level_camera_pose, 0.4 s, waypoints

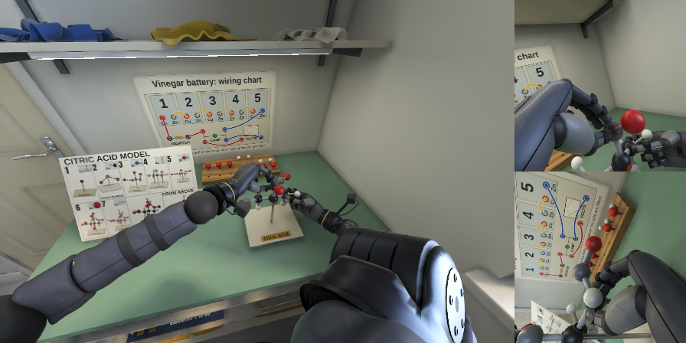R 108 456 438, -96 -26 15, 5 36 93, 23, tips 15 27 124, 24 65 125, 6 65 126, -10 43 56, -22 42 51. L 36 356 390, 64 67 37, -23 63 -74, 4, tips 15 -37 125, 23 -56 125, 7 -57 125, -10 -41 66, -22 -39 60. Base. Head -42 38. Camera 582, 0 62 78, 100 0 0
R527614360404474515505536593023t500500500i500500500m500500500r500500500l500500500 L509589348564567537477563426004t500500500i500500500m500500500r500500500l500500500 B500500500 E500500

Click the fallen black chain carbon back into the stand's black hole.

R526614359404474514505535593008t501524492i498488496m499486494l501499501 L509589347564567537477563426005m500501500
